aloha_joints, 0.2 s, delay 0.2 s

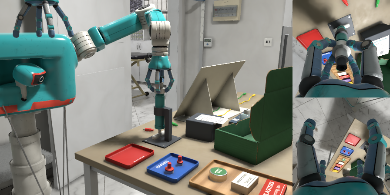R joints 134 25 -90 61 134 -98 -26, 418 27 410, 0 0 -100, 0 100 0, 126, tips 0 -73 123, 72 0 123, 0 72 123, -72 0 123. L joints 121 92 -122 109 -70 75 163, 408 427 204, 0 0 -100, -68 73 0, 35, tips 0 24 122, 24 0 122, 0 -24 123, -24 0 123. Torso joints 413. Camera 1216 -155 410, -82 53 -23, 54 84 0
[2.107, 1.605, -2.121, 1.902, -1.213, 1.314, 2.842, 0.27, 0.000, 0.024, 0.122, 0.024, 0.000, 0.122, 0.000, -0.024, 0.123, -0.024, 0.000, 0.123, 2.332, 0.428, -1.562, 1.068, 2.332, -1.712, -0.445, 1.00, 0.000, -0.073, 0.123, 0.072, 0.000, 0.123, 0.000, 0.072, 0.123, -0.072, 0.000, 0.123, 0.413]

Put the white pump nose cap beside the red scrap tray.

[2.122, 1.614, -2.091, 1.890, -1.198, 1.364, 2.702, 0.16, 0.000, 0.014, 0.118, 0.009, 0.000, 0.116, 0.000, -0.009, 0.117, -0.008, 0.000, 0.117, 2.332, 0.428, -1.562, 1.068, 2.332, -1.712, -0.445, 1.00, 0.000, -0.073, 0.123, 0.072, 0.000, 0.123, 0.000, 0.072, 0.123, -0.072, 0.000, 0.123, 0.413]
